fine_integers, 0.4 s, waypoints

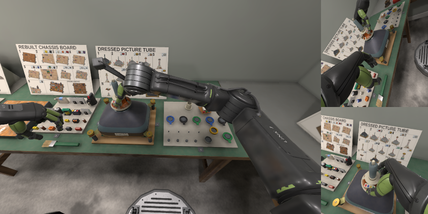R 462 184 188, -1 53 -85, 100 -2 -2, 39, tips 14 8 124, 14 79 125, 6 45 63, -10 42 56, -22 42 51. L 304 390 169, 1 1 -100, -70 71 0, 41, tips 15 -19 124, 24 -75 125, 7 -75 125, -10 -40 66, -22 -40 59. Base. Head 2 47. Camera 100 6 524, 68 2 -73, 3 -100 0
46239,18367,18765,-19215,-18756,-5354,3859,1439,811,12442,1440,7863,12511,633,4476,6308,-1000,4227,5613,-2178,4155,5098,30444,38974,16894,-11864,28979,47,4101,1475,-1908,12432,2357,-7504,12527,674,-7515,12511,-995,-3993,6568,-2164,-3959,5924,0,0,0,306,8211

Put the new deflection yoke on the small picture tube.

46321,18373,18480,-19227,-18742,-5338,2367,1710,4490,11749,1899,4457,11538,633,4484,6309,-1011,4248,5587,-2128,4099,5174,30458,38966,16898,-11862,28976,47,4100,1484,-1888,12433,2354,-7510,12524,671,-7522,12507,-998,-3985,6567,-2158,-3968,5904,1,3,2,301,8210
